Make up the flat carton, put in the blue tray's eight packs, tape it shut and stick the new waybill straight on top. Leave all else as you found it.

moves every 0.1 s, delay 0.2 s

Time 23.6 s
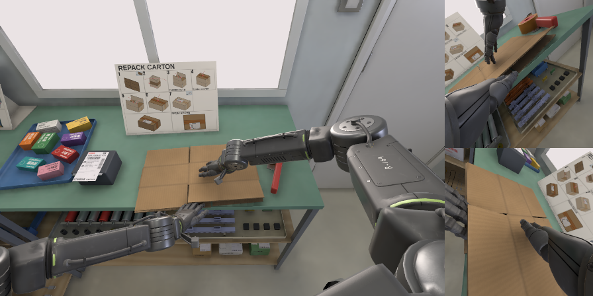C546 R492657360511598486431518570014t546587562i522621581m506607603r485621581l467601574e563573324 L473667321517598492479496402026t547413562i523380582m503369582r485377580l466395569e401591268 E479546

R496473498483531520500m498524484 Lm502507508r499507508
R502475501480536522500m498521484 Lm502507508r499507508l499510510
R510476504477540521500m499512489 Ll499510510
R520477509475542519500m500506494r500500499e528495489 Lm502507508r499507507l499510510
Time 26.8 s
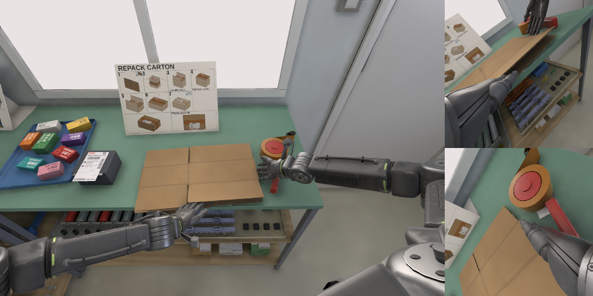C546 R519646370406524523533579552025t546587562i522621581m504629586r491623581l467602574e596578301 L473667322517598493479496402025t547413562i523380582m504371586r485379583l466397572e401591268 E479546

R492496498500500501500m500501499r492499500 Lm501508508
R492494498r492499501l498501499 Ll499509509
R492491498500500500500m499500499r492498501l498500499
R492489498m499499501r492498501
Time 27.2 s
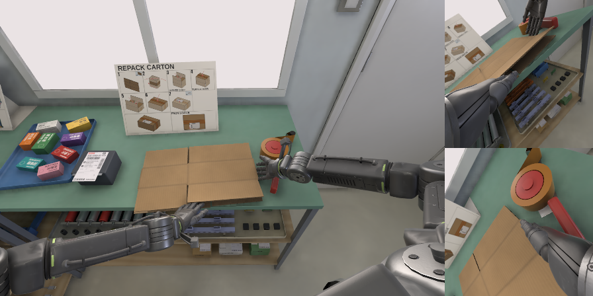C546 R518645369406525523533578553026t546587562i522621581m504631584r488623580l467604571e596579301 L473666321517598493479497402025t547413562i523380582m504372586r485379583l466397572e400591268 E479546

R492486498500499499500m500498502r494498502l499499500 Lr499503503l499510509
R491484498500499498500r497497503l499499500 Lm500507508l499509508
R491481498500499497500m500500499r498496505l500501498 Ll499511509
R490478498500500495500r500495506 Lm500507507l499510509
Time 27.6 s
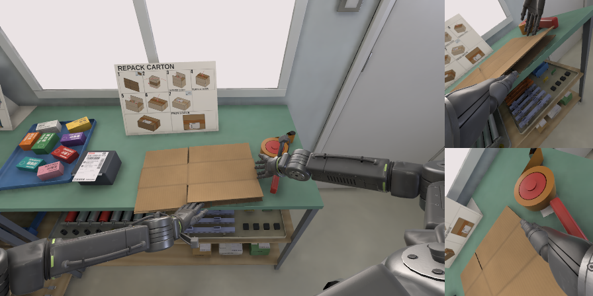C546 R516642369406526523535578553024t546587562i522621581m504628587r479626576l466603572e596579300 L473666321517598493479497402025t547413562i523380582m504372586r485379583l466397572e400591268 E479546

R489476498500500494500m500502497r504498503 Lr499502502l499509508
R488474499500500493500r506500501l500502497 Lm500508507
R486473499500500493500 Lm500507507
R487475499500500493500 Ll499509508
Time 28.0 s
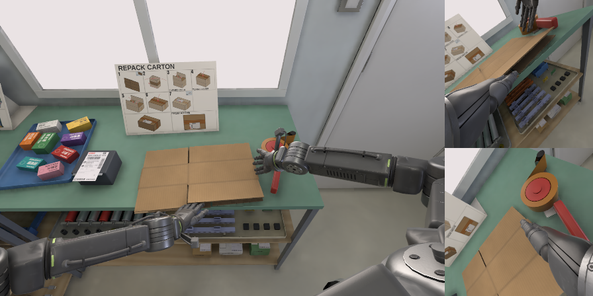C546 R513635369408532523539575553024t546587562i522621581m504627589r482621582l466602573e597577301 L473667321517598493479497402025t547413562i523380582m504371586r485379582l466397572e401591268 E479546

R490482499r501500500
R494490499
hold
Lm499507507r499502502
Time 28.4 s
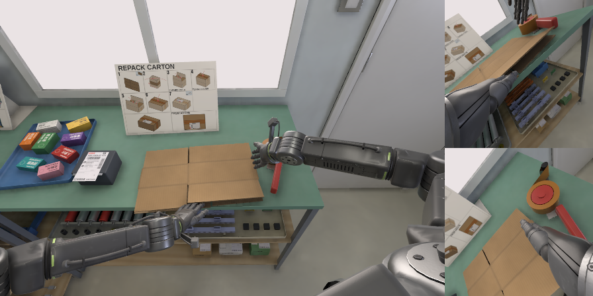C546 R510629369410538523544573553024t546587562i522621581m504627589r485621582l466602573e596575302 L473667321517598493479497402025t547413562i523380582m504371586r485379582l466397572e401591268 E479546

hold
Rl500501499
Rl500502498
hold
R499500500l500502498
hold
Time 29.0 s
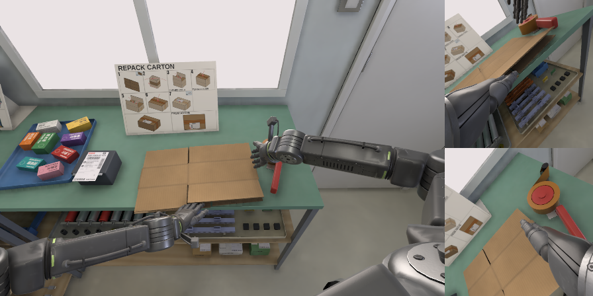C546 R510628369410538523544573553024t546587562i522621581m504627589r485621582l466603572e596575302 L473667321517598493479496402025t547413562i523380582m504371586r485379582l466397572e401591268 E479546

hold
R515507501499499503500
R532515502499498506500
R544527502499499512500 Lr500501502
R544532502500501515500
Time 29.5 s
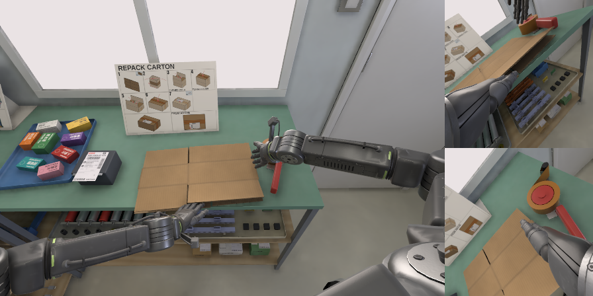C546 R512629369410537522543574552024t546587562i522621581m504627589r485621582l466604570e596575302 L473667321517598493479497402025t547413562i523380582m504371586r485379582l466397571e401591268 E479546

R532527502500502513500
R518515502501502507500
hold
Lr500501501
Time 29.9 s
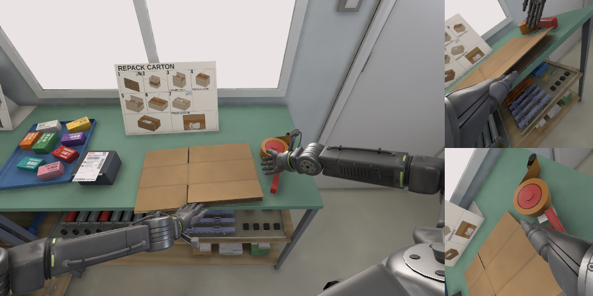C546 R524638369405523522531579552024t546587562i522621581m504627588r485621582l466604571e600573298 L473667321517598493479496402025t547413562i523380582m504371585r485378582l466397571e400591268 E479546

R500500500 Lr499502501
Lr499501501
Lr499502501
Lm499507507r499501500
R497504500500499500500e497500504 Lr499501500
R493512500500498500500e492504508 Lr499501500
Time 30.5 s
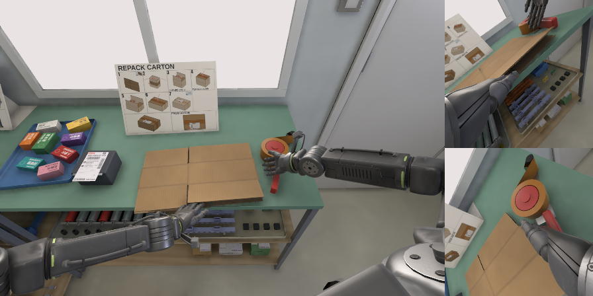C546 R525639370405522522531579552024t546587562i522621581m504627588r485621582l466604571e601573298 L473667321517598493479497402025t547413562i523380582m504371586r485379583l466397572e401591268 E479546

R489518500 Lr499501499
R488521500500498500500 Lr499501499
R488518500 Lr499501499
R488513500 Lr499500498
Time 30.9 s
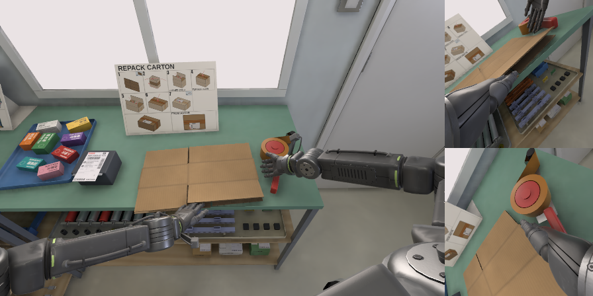C546 R523642370405522521530579553024t546587562i522621581m504627588r485621582l466604571e599574300 L473667321517598493479497402025t547413562i523380582m504371586r485379583l466397572e401591268 E479546

R489508499 Lr499499497
R487505498 Lr499498496
R487503498r497501499 Lm499507507r499498495
R486501498m500501499 Lr499497494
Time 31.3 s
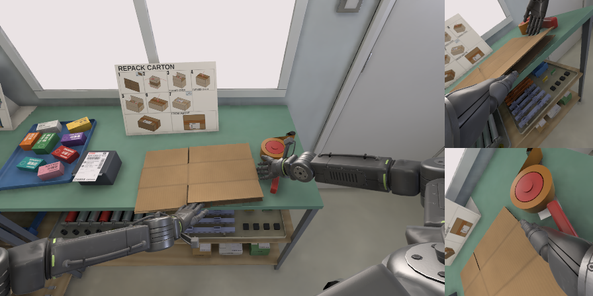C546 R520646370405523520530579553024t546587562i522621581m504627588r489621583l466604571e596578302 L473667321517598493479496402025t547413562i523380582m504371585r485378582l466397571e401591268 E479546

R487500497m500501498r493501499 Lr499498495
R488500497r492500501 Lr499497493
R490499497499499502500m499497502r491499501
R491497497499499501500m499499500l500499501 Lr500499498
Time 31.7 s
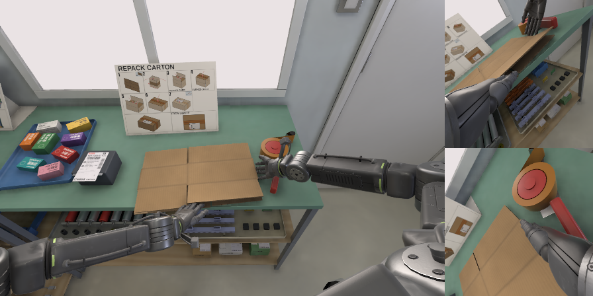C546 R518646371405524521532578554025t546587562i522621581m504630585r490623580l466604570e595580301 L473667321517598493479496402025t547413562i523380582m503371585r485377580l466397571e401591268 E479546

R491494497m499496503 Lm500508508r501503504
R491491496499499501500m499499500r492499501 Lm500508509r501502503
R490488496500499500500m499496503r492498502 Lr501503504
R489485496500500499500m499498500r494498501l500499501 Lr501501501
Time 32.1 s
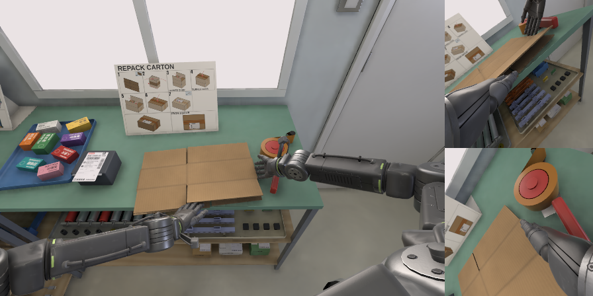C546 R517645370405526520533578553025t546587562i522621581m504630585r486623580l467604571e595581301 L472667321517598493480496402025t547413562i523380582m503371585r485377580l466397571e400591268 E479546

R488482496500500498500m498496503 Lm500508508
R487479497499500498500m498497501r498497503 Lm500507507
R485476497499500497500m498498499r498497503l499498501 Lr500501501
R483474498500500496500m499499500r499496504l499501498 Lm500509509
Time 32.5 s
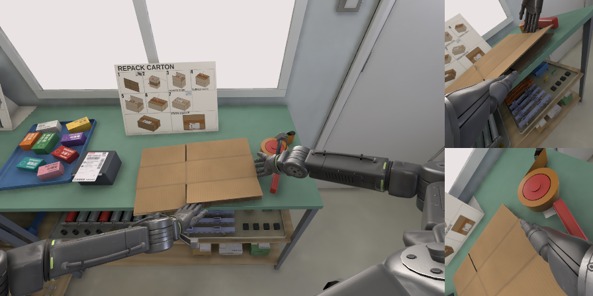C546 R515641370407529520536576554025t546587562i522621581m504630583r480624579l467604571e595580300 L472667321517598494480497402025t547413562i523380582m503370585r486378581l466398572e400591267 E479546

R482472498500499495500m499498502r500496504 Lm500510510l500508507
R484472498501500494500m501500502r504501499 Lr499501501
R488476498500500495500m501499503r505503497 Lr499501502
hold
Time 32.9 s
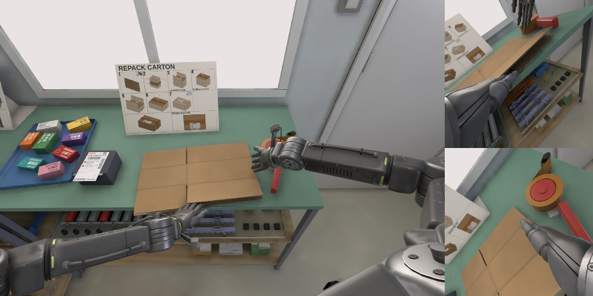C546 R511634369408534520540574554025t546587562i522621581m502629583r480619585l466602574e596578301 L473667321517598493480497402025t547413562i523380582m504371585r486379582l466397572e401591268 E479546

R496492500m501499503r502503497 Lr499501501l500509508
Rm500500501r501503497 Lr499500500
R499499500l500502497
Rr500502497
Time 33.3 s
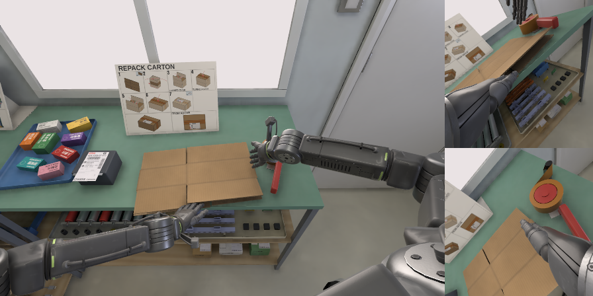C546 R509629369410538520542573554025t546587562i522621581m504629586r485621583l466602573e595577303 L473667321517598493480497402025t547413562i523380582m504371586r486378582l467397572e401591268 E479546

R503500500 L500508496r499500501l500508508
R520501502500500501500 L498502497493501499500
R537501503500500502500r500501498 L496496497493502499500r499501501l500509508
R537501503r500501499 L494489492l500508508
R525500501501500502500r500502498 L493484484l499507506
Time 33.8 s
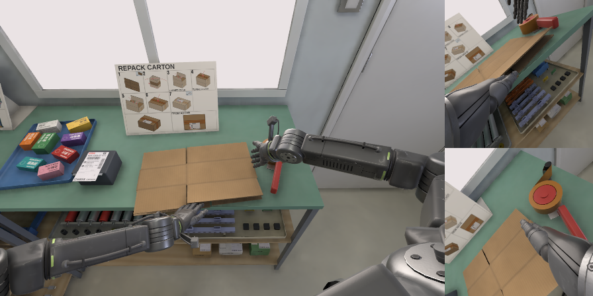C546 R512629369409537520542573554025t546587562i522621581m503628586r485621583l467602573e596577302 L473666321517598492479496402024t547413562i523380582m504372586r485378582l467398573e401591268 E479546

L492481468496501499500r500499499l499506505
Rr500502497 L491479456m500505504l501496496
R499498498500500500500 L493484462m500494495l501492493e480494484
L496491475m500492493r501500500l500492492e488495491
